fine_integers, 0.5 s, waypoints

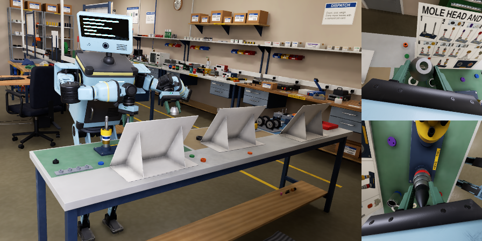R 429 -18 959, 1 0 -100, -93 -38 0, 36. L 570 199 1062, 67 -10 -74, -15 -99 0, 57. Base. Camera 1902 -775 1438, -77 59 -25, 59 80 9
42903,-1764,95935,-26052,17521,-87,3642,57047,19873,106240,28675,-2203,11137,5732,0,0,0

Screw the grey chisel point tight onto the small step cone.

42828,-1788,97049,-30874,5620,-59,3640,57008,19873,106331,28666,-2202,11160,4745,-6,0,0
